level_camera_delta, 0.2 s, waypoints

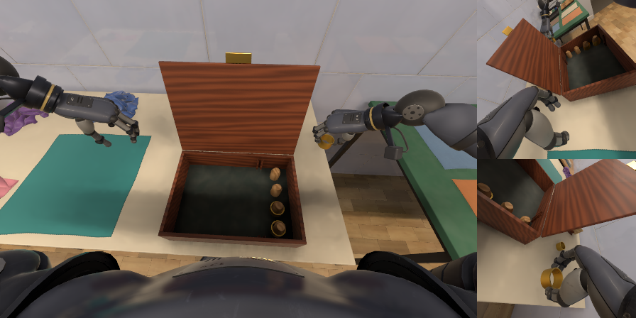R 291 432 351, 9 96 25, -94 0 35, 35, tips 16 21 124, 24 71 125, 6 71 125, -10 42 56, -22 42 51. L -319 353 289, 0 100 0, -95 0 -30, 49, tips 15 -14 125, 23 -79 125, 6 -78 125, -10 -40 66, -21 -39 60. Base. Head 0 57. Camera 556, 0 84 54, 100 0 0

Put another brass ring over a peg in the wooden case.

R495495459499500500485t501518496i499491498m500491497r500500500l501499501 L500500500500500500499i500500500m500501500r500500500l500500500
